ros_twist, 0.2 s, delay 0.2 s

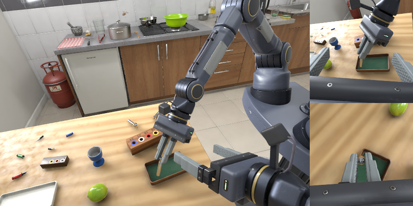R 603 160 97, 47 49 -73, 72 -70 0, 13. L 522 256 221, 48 -80 -36, -86 -35 -36, 110. Camera 621 494 542, -3 -81 -58, -99 9 -7

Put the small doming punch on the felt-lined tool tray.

right_twist: {linear: {x: -0.003, y: -0.005, z: -0.051}, angular: {x: 0.00, y: 0.00, z: 0.00}}
right_gripper: {position: 0.010}
left_twist: {linear: {x: 0.000, y: 0.000, z: 0.000}, angular: {x: 0.00, y: 0.00, z: 0.00}}
left_gripper: {position: 0.110}
